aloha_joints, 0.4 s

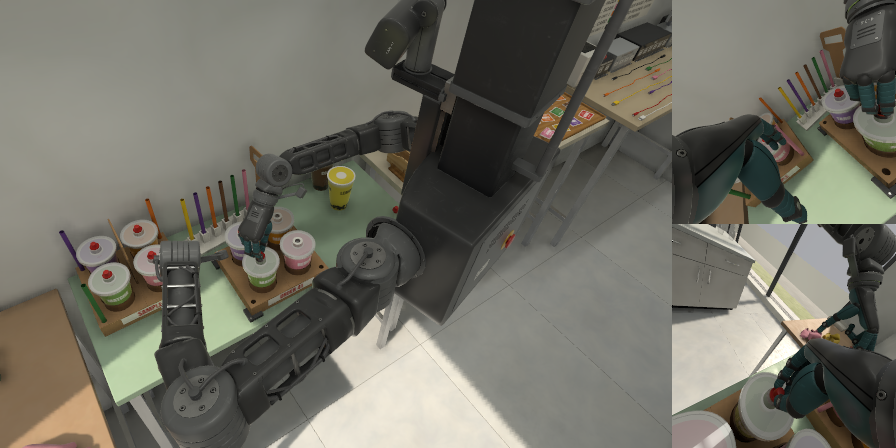R joints 66 8 -83 84 89 -57 -37, 414 177 177, -3 5 -100, -25 97 5, 3, tips 15 36 124, 24 57 126, 6 51 124, -10 43 55. L joints 87 93 -102 125 70 -42 19, 451 364 223, 0 0 -100, -94 34 0, 89, tips 14 5 124, 24 -98 126, 6 -99 125, -10 -40 66. Torso joints 450. Base. Camera -206 661 1151, 41 -53 -74, -75 -66 6
[1.514, 1.622, -1.772, 2.181, 1.214, -0.738, 0.340, 0.93, 0.014, 0.005, 0.124, 0.024, -0.098, 0.126, 0.006, -0.099, 0.125, -0.010, -0.040, 0.066, 1.152, 0.133, -1.448, 1.462, 1.561, -1.001, -0.642, 0.04, 0.015, 0.036, 0.124, 0.024, 0.057, 0.126, 0.006, 0.051, 0.124, -0.010, 0.043, 0.055, 0.450, 0.000, 0.000, 0.000]

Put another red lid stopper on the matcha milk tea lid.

[1.514, 1.621, -1.772, 2.181, 1.214, -0.738, 0.340, 0.92, 0.015, 0.005, 0.124, 0.024, -0.098, 0.126, 0.006, -0.099, 0.125, -0.010, -0.041, 0.065, 1.143, 0.134, -1.452, 1.455, 1.558, -0.997, -0.651, 0.09, 0.015, 0.032, 0.124, 0.024, 0.060, 0.125, 0.006, 0.055, 0.125, -0.010, 0.043, 0.056, 0.450, 0.000, 0.000, 0.000]
